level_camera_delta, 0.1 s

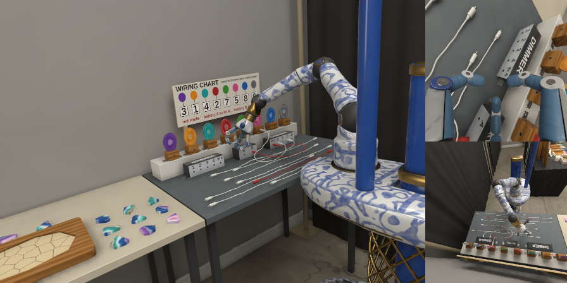R 60 419 1389, -57 82 -11, -57 -30 76, 42, tips 0 -29 132, 25 14 133, -25 15 132. Base. Camera 1347, -3 26 96, 99 11 0

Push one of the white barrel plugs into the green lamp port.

R455514460500475498500i501501500m500500500 B500500500
